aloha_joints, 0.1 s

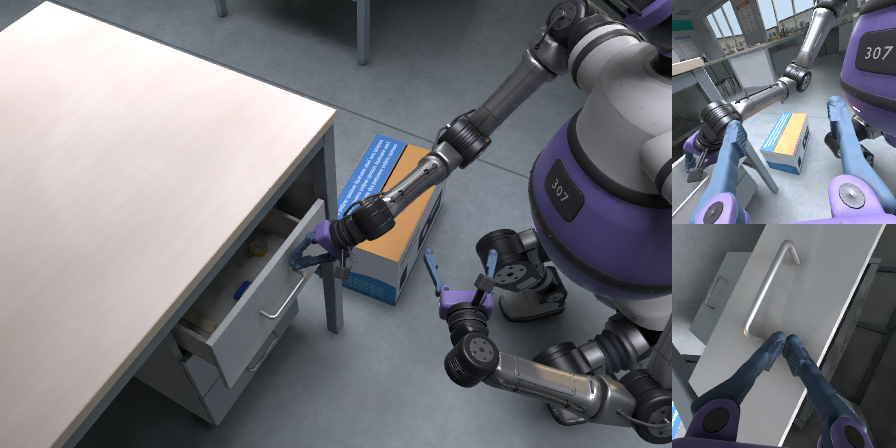R joints 38 -1 -37 67 -18 -62 151, 694 -98 633, 78 -14 -61, 57 -26 78, 0. L joints 25 29 -23 98 120 -84 110, 415 94 801, -29 -95 -7, -96 29 0, 100. Torso joints 46. Camera 764 671 1747, -13 -60 -79, -97 25 -3
[0.441, 0.499, -0.394, 1.703, 2.099, -1.466, 1.920, 1.00, 0.660, -0.012, -0.651, 1.172, -0.307, -1.088, 2.634, 0.00, 0.046]

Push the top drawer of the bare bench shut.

[0.442, 0.499, -0.394, 1.702, 2.099, -1.466, 1.919, 1.00, 0.716, -0.008, -0.622, 1.055, -0.337, -1.026, 2.676, 0.00, 0.046]
